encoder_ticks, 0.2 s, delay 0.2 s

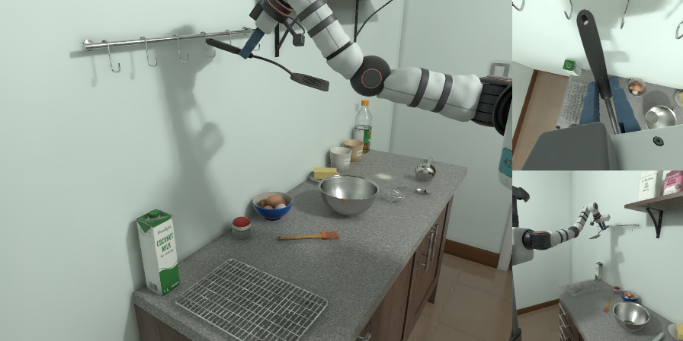R joints 96 18 50 -10 -106 -9, 568 -431 623, 55 -33 -77, -33 -93 16, 20. Torso joints 930. Camera 680 589 721, -12 -92 -38, -99 14 -3
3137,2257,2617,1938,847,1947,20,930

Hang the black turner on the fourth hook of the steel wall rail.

3229,2259,2414,1859,937,2115,0,930
